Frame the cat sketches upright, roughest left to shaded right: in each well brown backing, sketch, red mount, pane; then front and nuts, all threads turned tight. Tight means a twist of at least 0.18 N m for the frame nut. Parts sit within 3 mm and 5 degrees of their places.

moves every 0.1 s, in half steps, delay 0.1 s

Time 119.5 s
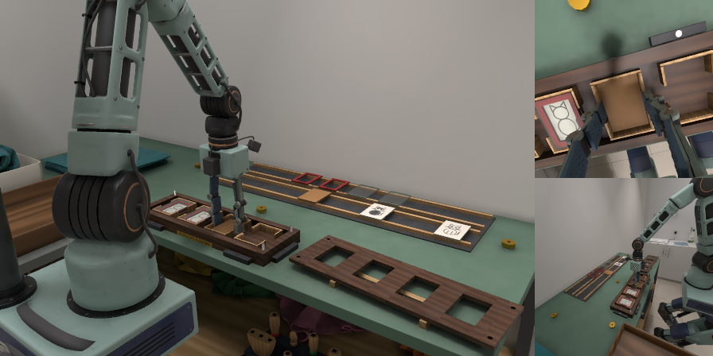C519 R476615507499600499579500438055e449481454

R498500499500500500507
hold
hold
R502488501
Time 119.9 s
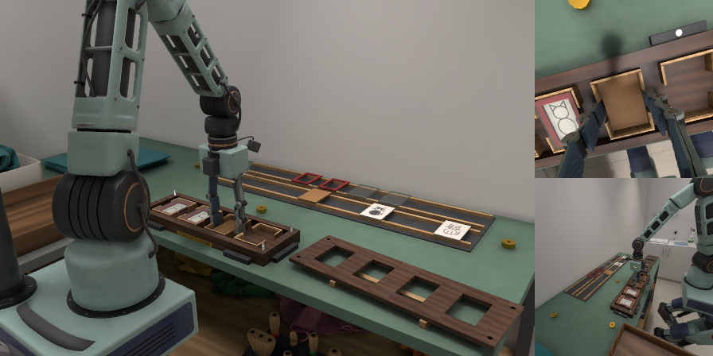C519 R476615507499600499579500438062e449481454

R502468501
R516452498500500500508
R541446495
R570454494501500498500
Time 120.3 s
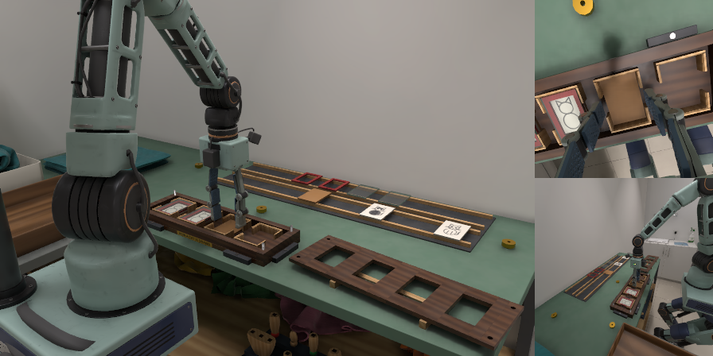C519 R477609507499600499579500438063e448479450

R592474493
R603490491
R605500492501500498500
R605500492503500497500
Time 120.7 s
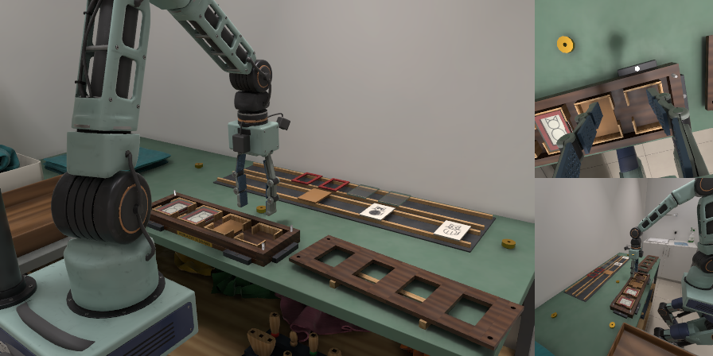C519 R496602506500600499579500438070e453480450

R605500492
R605500492503500497500
R605500492
R605500492502500496500
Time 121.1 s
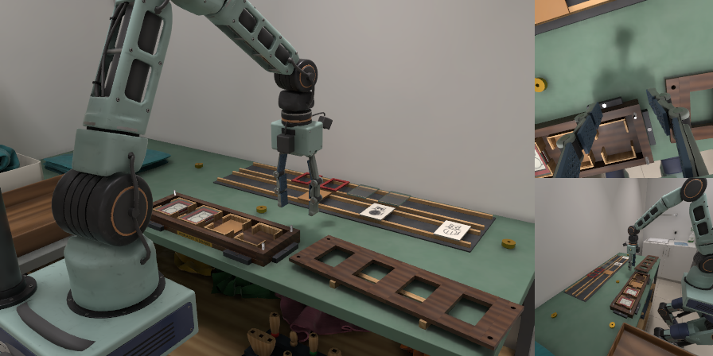C519 R516602504500600501579500438070e462484455

R603500491502500496500
R603500491503500497500
R605500492504500495500
R605502492
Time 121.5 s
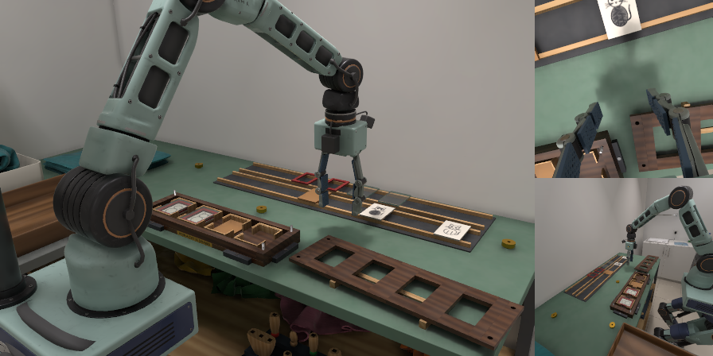C519 R542602502502600503579501439070e474490459

R603500491502500496500
R603500491503500497500
R603500493503500497500
R603502493503500497500
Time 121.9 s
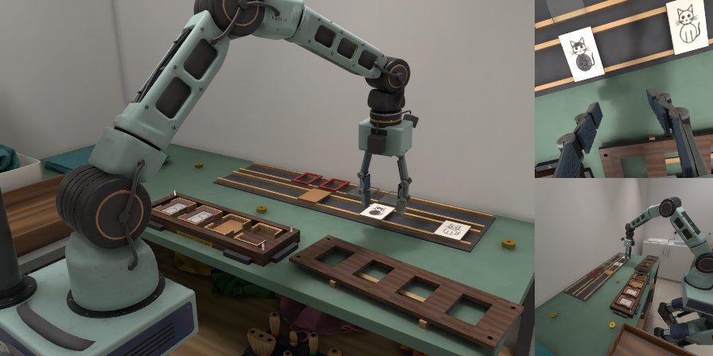C519 R565602500503600505579500439070e489500462

R605504492
R603508491502500496500
R600514494
R580518495503500497500
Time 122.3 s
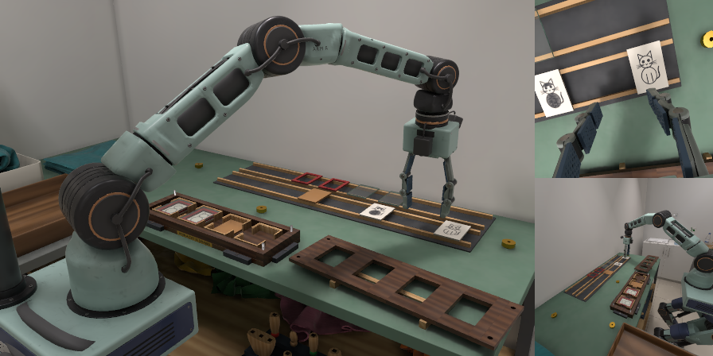C519 R585602498504600506579501439070e505517462

R552524496
R526518500502500496500
R510508502
hold
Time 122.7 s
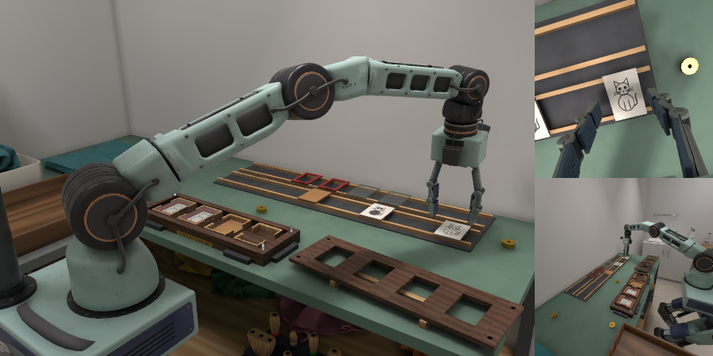C519 R599607497504600507579501439070e515533460

R500500500
hold
R502508501
R502522501497500501500
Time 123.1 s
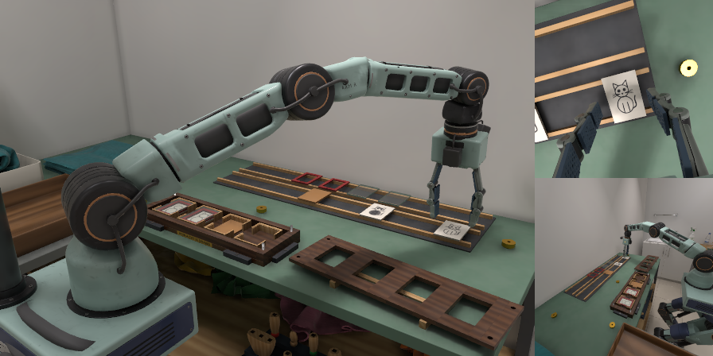C519 R600608497505600507579500439070e515532460

R502532501
R501528503
R500518500
R500510500
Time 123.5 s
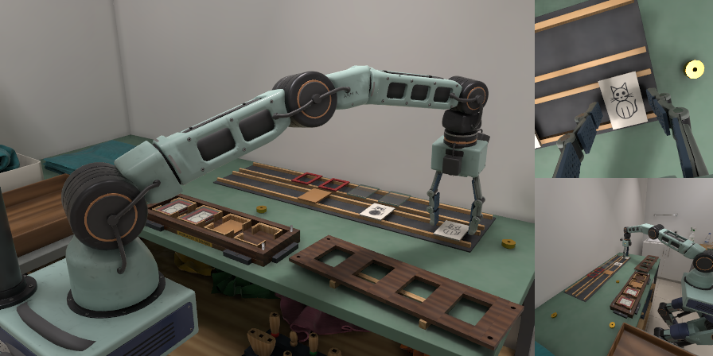C519 R600613497505600505579500439070e516536461

R500504500
hold
R500500500500500500480
hold
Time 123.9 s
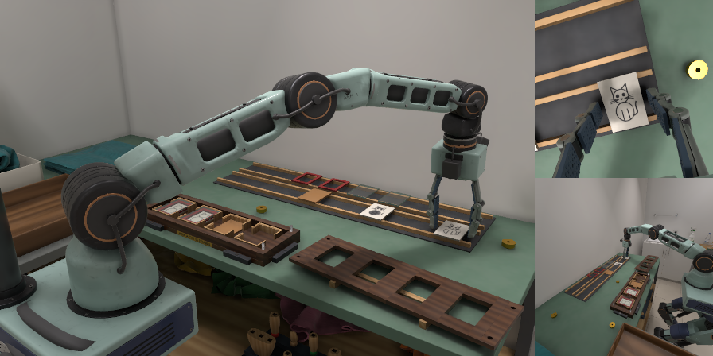C519 R600615497505600506579500439070e516536461

hold
hold
hold
hold
R500498500500500500492
